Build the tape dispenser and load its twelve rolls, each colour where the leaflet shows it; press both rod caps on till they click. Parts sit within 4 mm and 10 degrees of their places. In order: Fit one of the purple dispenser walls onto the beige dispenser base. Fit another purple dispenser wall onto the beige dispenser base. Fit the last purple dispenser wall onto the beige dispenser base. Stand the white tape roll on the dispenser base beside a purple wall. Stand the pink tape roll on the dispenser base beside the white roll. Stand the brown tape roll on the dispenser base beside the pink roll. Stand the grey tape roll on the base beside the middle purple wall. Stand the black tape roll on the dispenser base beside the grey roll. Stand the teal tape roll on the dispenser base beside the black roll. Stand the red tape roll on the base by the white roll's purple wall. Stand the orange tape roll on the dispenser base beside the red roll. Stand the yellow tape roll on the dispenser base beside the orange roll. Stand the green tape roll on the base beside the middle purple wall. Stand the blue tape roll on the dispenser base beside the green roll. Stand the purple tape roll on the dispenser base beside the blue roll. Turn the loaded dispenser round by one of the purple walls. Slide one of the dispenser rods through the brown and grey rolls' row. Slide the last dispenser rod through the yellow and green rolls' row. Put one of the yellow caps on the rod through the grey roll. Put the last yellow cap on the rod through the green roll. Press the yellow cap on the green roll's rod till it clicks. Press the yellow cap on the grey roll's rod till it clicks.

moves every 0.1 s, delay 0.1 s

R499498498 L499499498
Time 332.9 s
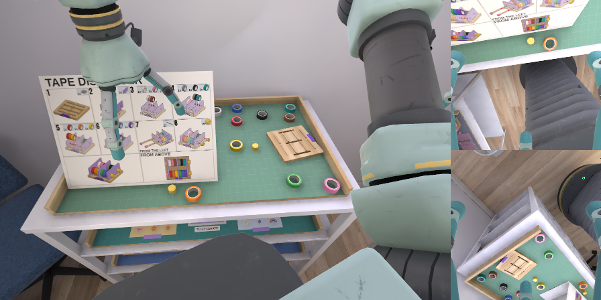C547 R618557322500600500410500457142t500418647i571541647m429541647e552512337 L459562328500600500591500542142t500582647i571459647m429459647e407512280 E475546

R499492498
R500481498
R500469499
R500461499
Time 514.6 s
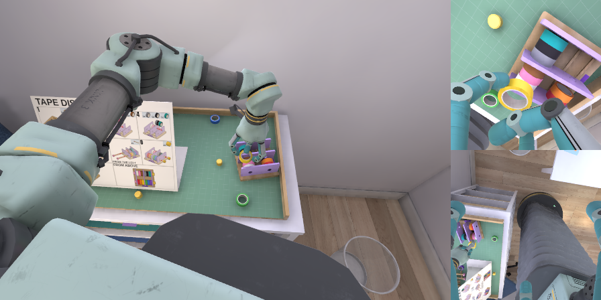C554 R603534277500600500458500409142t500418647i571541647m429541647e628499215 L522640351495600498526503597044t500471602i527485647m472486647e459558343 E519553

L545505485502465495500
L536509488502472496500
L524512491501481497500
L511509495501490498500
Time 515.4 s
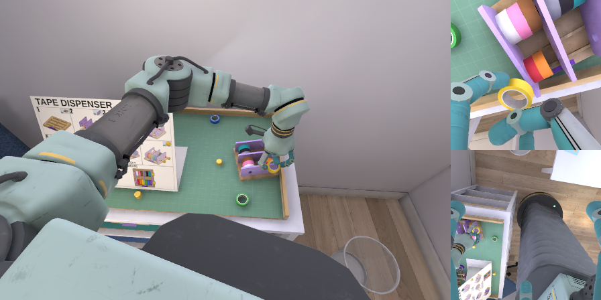C554 R603534277500600500458500409142t500418647i571541647m429541647e627499215 L538644346501600500485500599044t500471602i527485647m472486647e469566340 E519553

L498505500499500500500
L498512500497500501500
L498517499494500500500
L498517500493500499500
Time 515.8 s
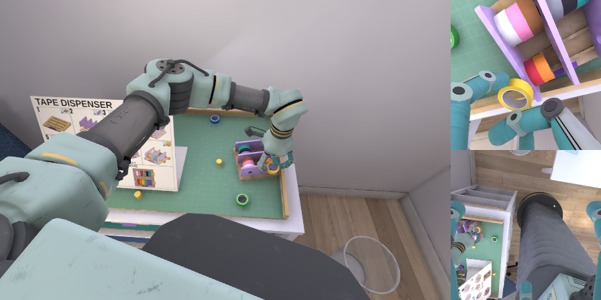C554 R603534277500600500458500409142t500418647i571541647m429541647e627499215 L538648346500600496486504599044t500471602i527485647m472486647e470569339 E519553

L497516501493500499500
L497514504494500499500
L498510505496500499500
L498506506497500499500
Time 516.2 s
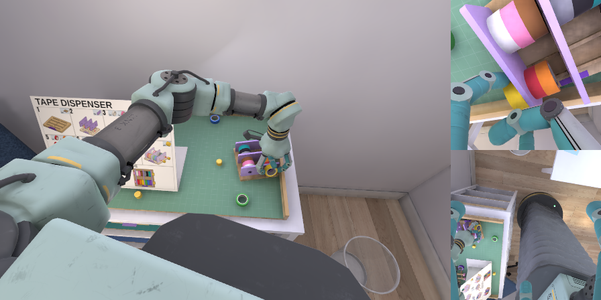C554 R603534277500600500458500409142t500418647i571541647m429541647e627499215 L537654347501599488486512598044t500471602i527485647m472486647e471573338 E519553

hold
hold
L500497494502500500500
L500493490504500501500
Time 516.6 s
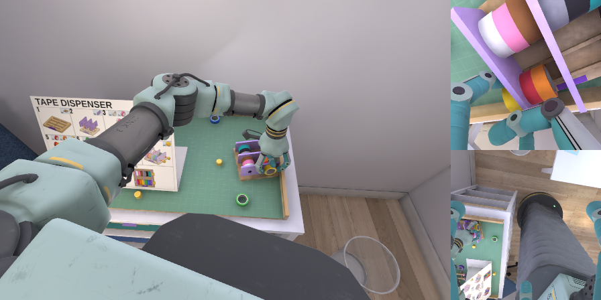C554 R603534277500600500458500409142t500418647i571541647m429541647e627499215 L537655348502599487486513598044t500471602i527485647m472486647e471574337 E519553

L500483490505500501500
L499472495506500501500
L498465503506500501500
L497465512506500501500
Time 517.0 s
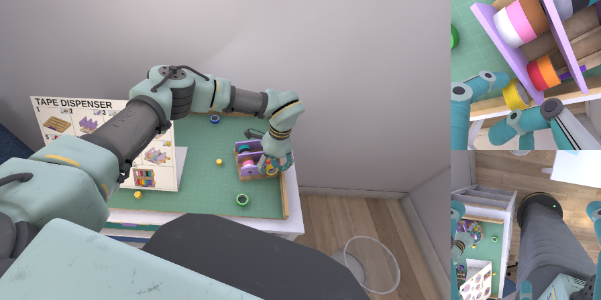C554 R603534277500600500458500409142t500418647i571541647m429541647e627499215 L537647346500600495486505599044t500471602i527485647m472486647e470568339 E519553

L495475526505500501500
L493489535504500500500
L493505531
L495514520501500500500
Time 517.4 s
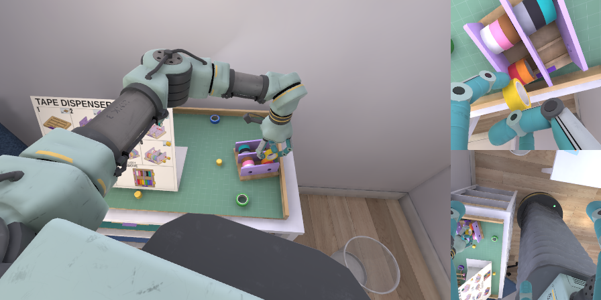C554 R603534277500600500458500409142t500418647i571541647m429541647e627499215 L536641357500600500485500599044t500471602i527485647m472486647e470563340 E519553

L498512508
L499505503
L499500499501500500500
hold
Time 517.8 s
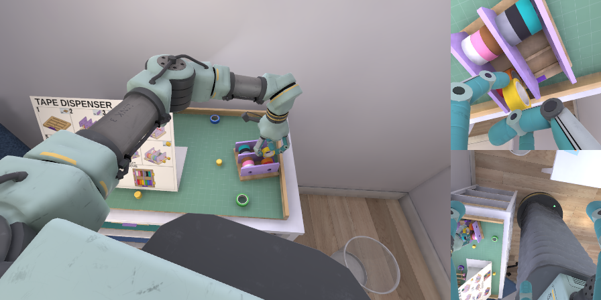C554 R603534277500600500458500409142t500418647i571541647m429541647e627499215 L536645359499600500486500599044t500471602i527485647m472486647e471565339 E519553

hold
L498499501508500501500
L498499502514499501500
L498502501513500501500
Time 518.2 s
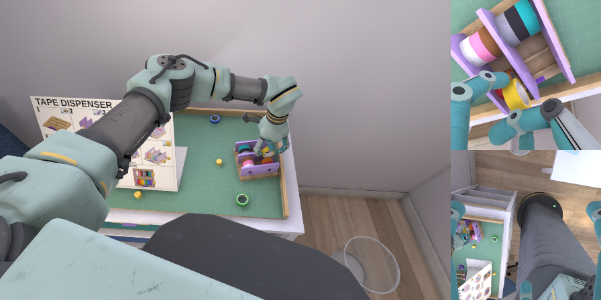C554 R603534277500600500458500409142t500418647i571541647m429541647e627499215 L535645360498600509486491599044t500471602i527485647m472486647e471565340 E519553

L498506500506500500500
L498512500498500500500
L499516500494500499500
L499519500493500499500
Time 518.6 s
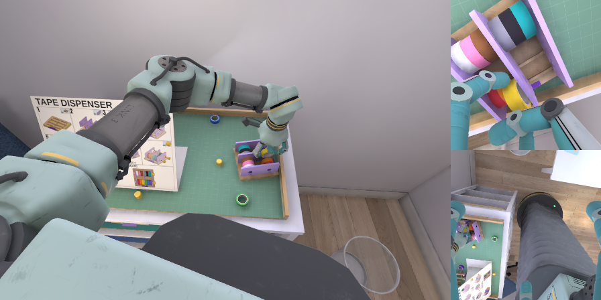C554 R603534277500600500458500409142t500418647i571541647m429541647e627499215 L535649361498599510485489598044t500471602i527485647m472486647e471567339 E519553

L499518500495500499500
L499515499497500499500
L499510498
L499506498
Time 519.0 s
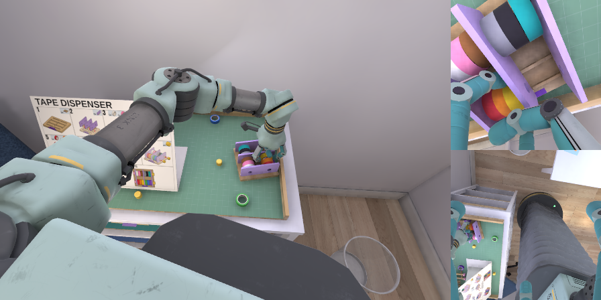C554 R603534277500600500458500409142t500418647i571541647m429541647e627499215 L535656360499600505485495599044t500471602i527485647m472486647e472572338 E519553

hold
hold
hold
L498498499
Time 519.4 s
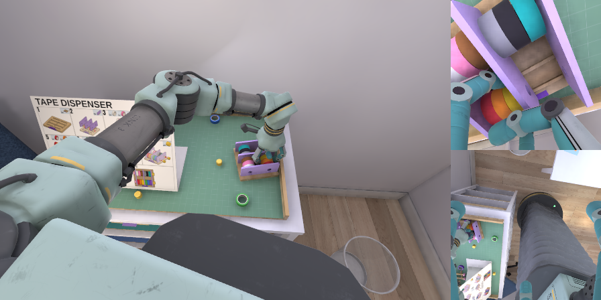C554 R603534277500600500458500409142t500418647i571541647m429541647e627499215 L535657360499600506485494599044t500471602i527485647m472486647e472573338 E519553

hold
hold
Li503498500m497498500
hold
hold
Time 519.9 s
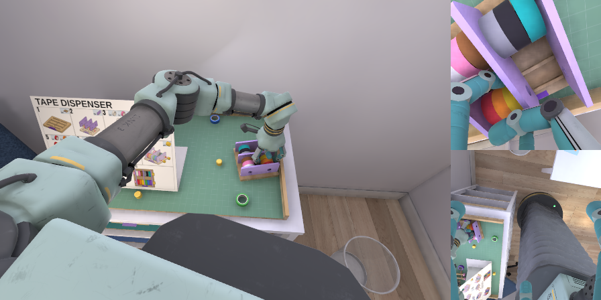C554 R603534277500600500458500409142t500418647i571541647m429541647e627499215 L535656360499600506485494599047t500471602i529484647m471485647e472573338 E519553

Li503498500m497498500
Li503498500m498498500
Li502498500m498498500
hold
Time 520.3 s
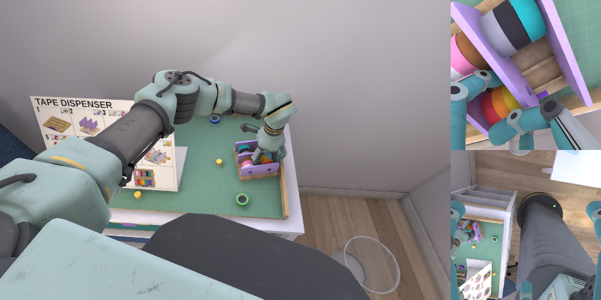C554 R603534277500600500458500409142t500418647i571541647m429541647e627499215 L535656360499600506485494599052t500471602i532482647m468483647e472573338 E519553

hold
Lm500499499
hold
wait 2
L499488499
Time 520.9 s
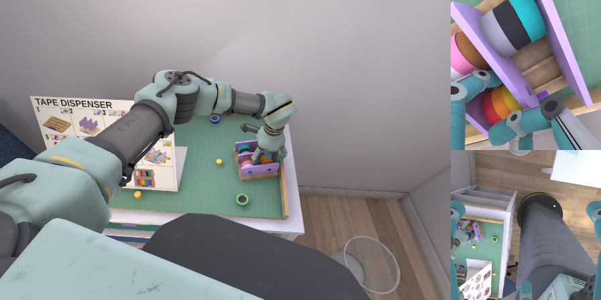C554 R603534277500600500458500409142t500418647i571541647m429541647e627499215 L535656360499600506485494599053t500471602i532482647m468481646e472573338 E519553

L499476499
L499464500
L499461499
L499463499
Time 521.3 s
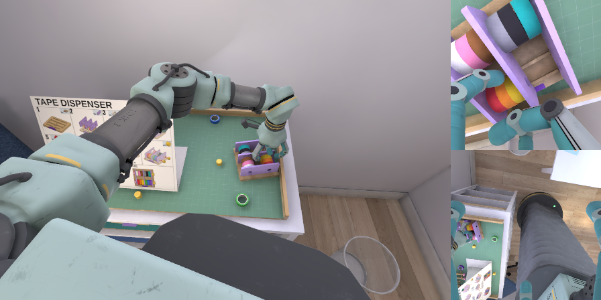C554 R603534277500600500458500409142t500418647i571541647m429541647e627499215 L535648360499600506485494599053t500471602i532482647m468481646e470566340 E519553

L498470499
L498482499
hold
hold
